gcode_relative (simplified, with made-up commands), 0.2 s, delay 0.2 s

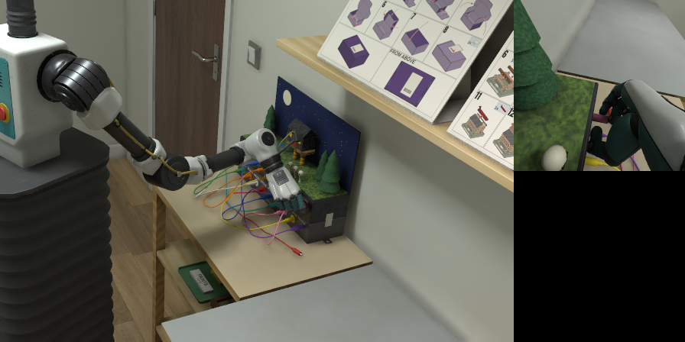R 516 -501 99, 35 -25 -90, -58 -82 0, 9, tips 18 30 107, 18 65 108, 6 44 74, -10 41 66, -21 39 59. Base. Camera -877 -1298 1067, 73 50 -47, 60 -80 8

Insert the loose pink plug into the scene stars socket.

G91 G1 X-22.3 Y8.0 Z14.4 A-2.4 B6.8 C9.9 S8.6
M100 (middle) 0.9 -0.2 0.0
M100 (base) -0.2 0.0 0.0
